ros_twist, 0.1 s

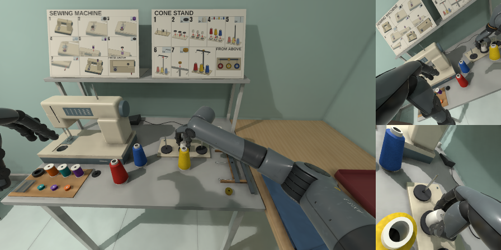R 678 -13 48, -1 -1 -100, 77 64 -1, 29, tips 17 22 123, 25 68 125, 6 67 124, -14 42 56. L 360 299 319, 6 -4 -100, -100 -7 -5, 96, tips 17 13 122, 29 -106 123, 6 -107 125, -18 -107 121. Base. Head -3 34. Camera 139 -5 529, 83 -4 -56, -5 -100 0

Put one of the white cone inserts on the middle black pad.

right_twist: {linear: {x: 0.000, y: 0.000, z: 0.000}, angular: {x: 0.00, y: 0.00, z: 0.00}}
right_gripper: {position: 0.027}
right_thumb: {thumb_x: -0.012, thumb_y: -0.107, thumb_z: 0.020}
right_index: {index_x: 0.000, index_y: 0.069, index_z: 0.016}
right_middle: {middle_x: 0.000, middle_y: 0.040, middle_z: 0.020}
right_ring: {ring_x: 0.000, ring_y: 0.000, ring_z: 0.000}
left_twist: {linear: {x: 0.000, y: 0.000, z: 0.000}, angular: {x: 0.00, y: 0.00, z: 0.00}}
left_gripper: {position: 0.096}
left_thumb: {thumb_x: 0.000, thumb_y: 0.000, thumb_z: 0.000}
left_index: {index_x: 0.000, index_y: 0.000, index_z: 0.000}
left_middle: {middle_x: 0.000, middle_y: 0.000, middle_z: 0.000}
left_ring: {ring_x: 0.000, ring_y: 0.000, ring_z: 0.000}
cmd_vel: {linear: {x: 0.000, y: 0.000}, angular: {z: 0.00}}
head: {pan: 0.00, tilt: 0.00}
